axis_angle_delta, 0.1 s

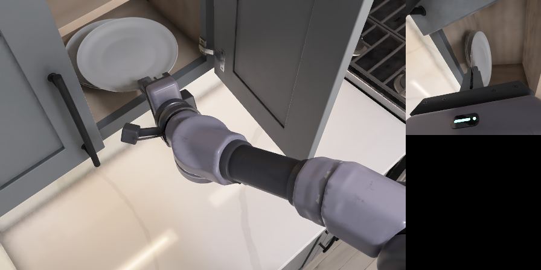R 620 17 651, 88 -20 -44, 43 -9 90, 3. Camera 141 265 1296, 43 -34 -84, -64 -76 -2

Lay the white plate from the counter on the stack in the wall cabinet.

position: 2.8 0.0 0.3; rotation: -0.12 -0.33 0.94 3.2; gripper: 0.0
